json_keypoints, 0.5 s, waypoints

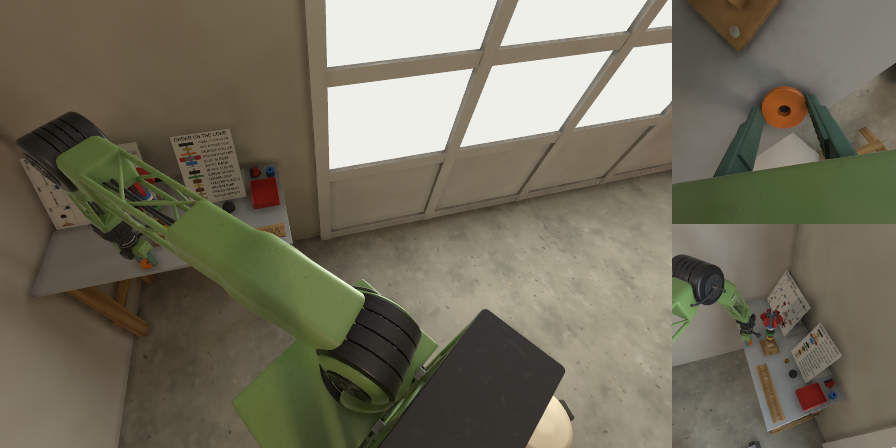R 940 239 8, 0 0 -100, -86 -51 0, 55. Base. Camera -7 143 1066, 43 -42 -80, -70 -71 0
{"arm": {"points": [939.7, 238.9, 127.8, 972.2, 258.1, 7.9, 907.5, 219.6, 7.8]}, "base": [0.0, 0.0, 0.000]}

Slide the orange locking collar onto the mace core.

{"arm": {"points": [939.4, 241.7, 148.8, 968.1, 258.5, 28.9, 911.3, 224.7, 28.7]}, "base": [-0.1, 0.0, 0.000]}
